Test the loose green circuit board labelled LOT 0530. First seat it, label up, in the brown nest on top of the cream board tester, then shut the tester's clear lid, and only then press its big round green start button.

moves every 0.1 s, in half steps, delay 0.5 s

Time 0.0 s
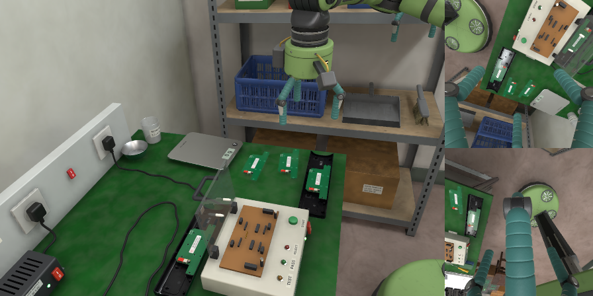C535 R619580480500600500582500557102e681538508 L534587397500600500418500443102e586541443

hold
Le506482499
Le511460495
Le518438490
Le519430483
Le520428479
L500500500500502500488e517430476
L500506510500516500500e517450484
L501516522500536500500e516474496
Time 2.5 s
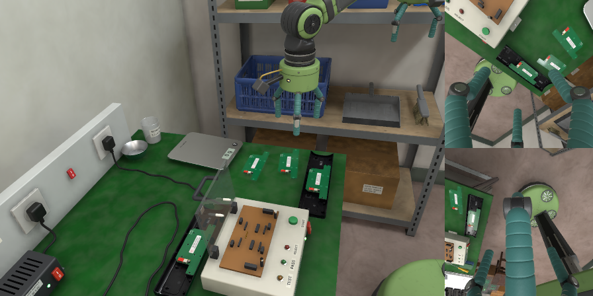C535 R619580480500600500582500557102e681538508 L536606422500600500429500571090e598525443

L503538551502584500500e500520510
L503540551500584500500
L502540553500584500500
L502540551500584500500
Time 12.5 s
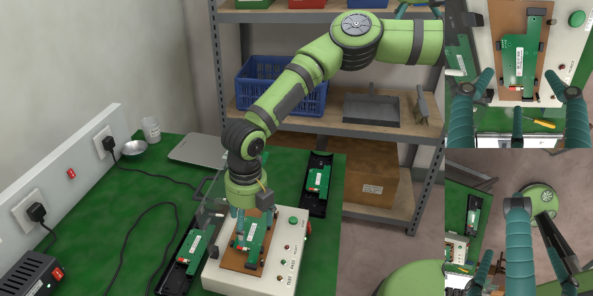C535 R619580480500600500582500557102e681538508 L503643376500600500598500518081e557556408

L489388560507500521500
L474404564506500519500
L454424568506500515500
L434454571505500511500
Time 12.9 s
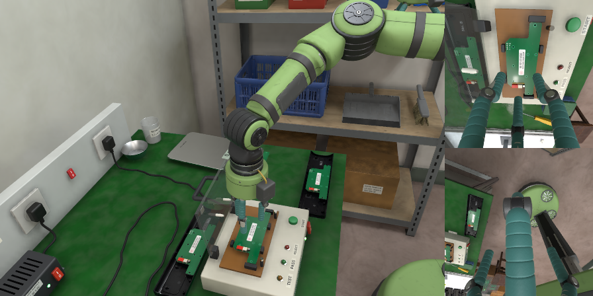C535 R618580480500600500582500557102e681538508 L503636379496600501598504518039e559550412

L419480568504500509500
L423512559504500507500
L433534546
L463554527
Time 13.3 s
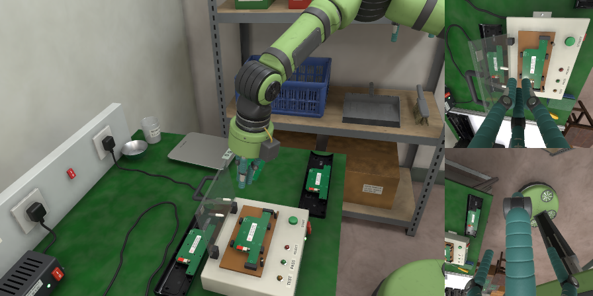C535 R619580480500600500582500557102e681538508 L501617389483598506597516518010e566535419

L494560508
L537542489500500498500
L564516477497500495500
L586502472495500489500
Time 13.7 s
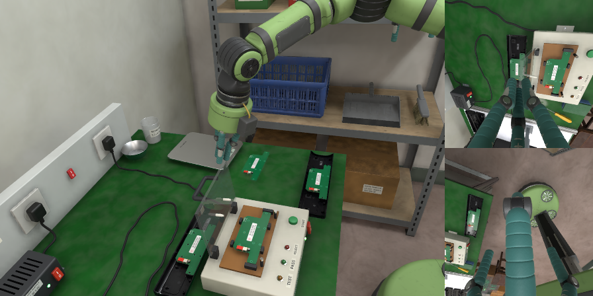C535 R619580480500600500582500557102e681538508 L489611401477597508596521518010e566538419

L591506469494500485500
L587516470494500483500
L583530470494500483500
L576546472494500483500
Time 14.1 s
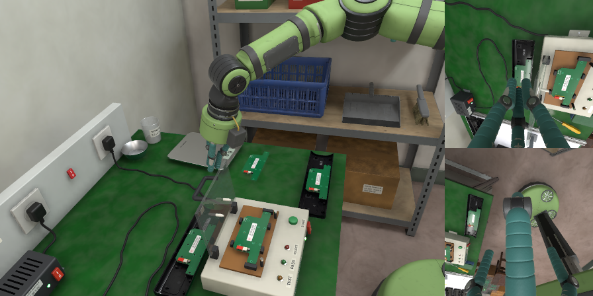C535 R618580480500600500582500557102e681538508 L486620404477597508596522519009e563545419

L568558476494500483500
L555570481494500483500
L544574486494500485500
L530568489497500488500
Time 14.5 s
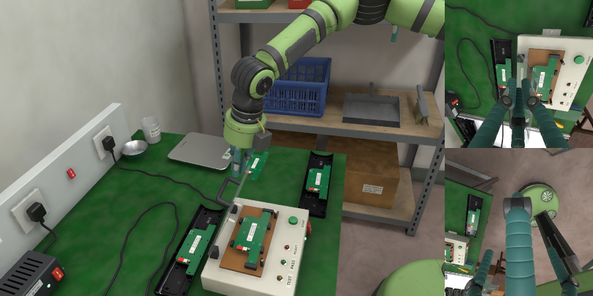C535 R619580480500600500582500557102e681538508 L501621399484598505597515518010e568539424

L519556492498500490500
L509544496
L504536499
L502530500
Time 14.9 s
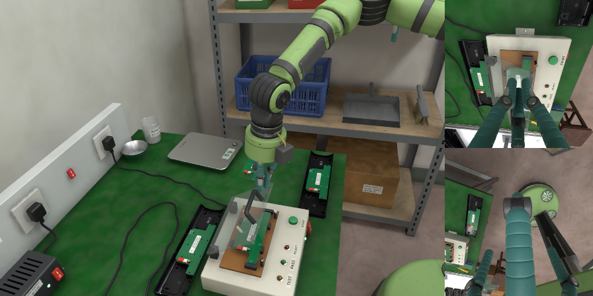C535 R619580480500600500582500557102e681538508 L513631394493600502598506518010e569541426

L500526500
L500526500
L498528500
L498524500
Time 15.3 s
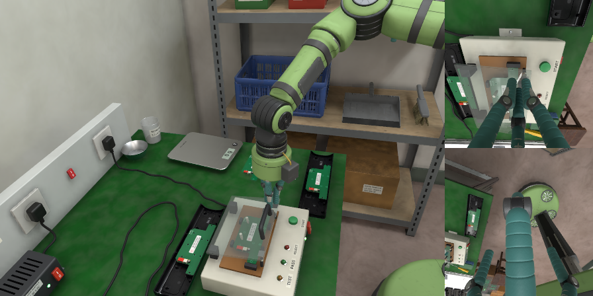C535 R619580480500600500582500557102e681538508 L517641393500600500598500518010e567548426

hold
hold
L498508500
L502492500
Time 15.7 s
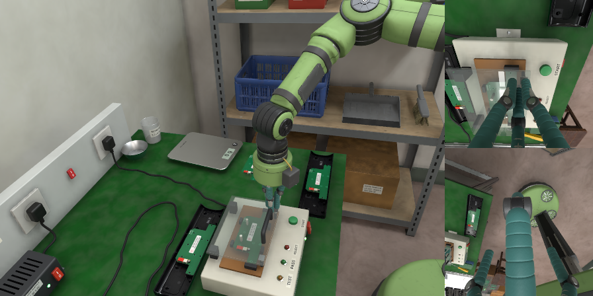C535 R619580480500600500582500557102e681538508 L518645393500600500598500518009e566551425

L523478495
L549470489
L568488484
L570518484
L547550489
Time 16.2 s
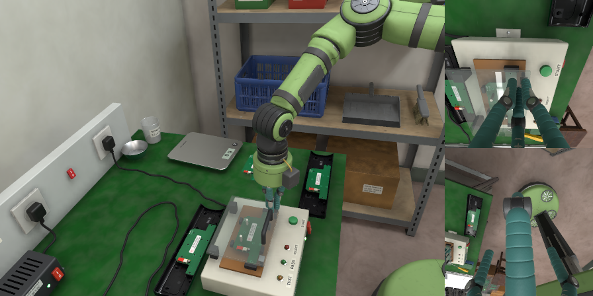C535 R619580480500600500582500557102e681538508 L518645393500600500598500518009e566551425

L519562495
L502556500
L498540500
L502522500
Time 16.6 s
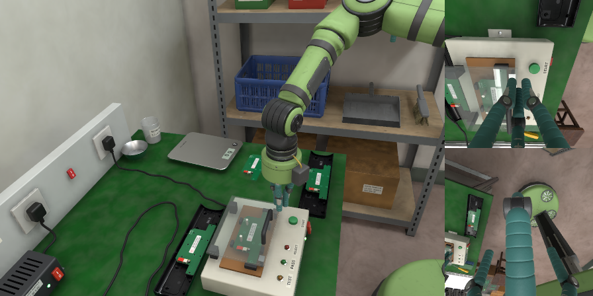C535 R618580480500600500582500557102e681538508 L524641391500600500598500518010e569545428

L500514500
hold
hold
L500510500
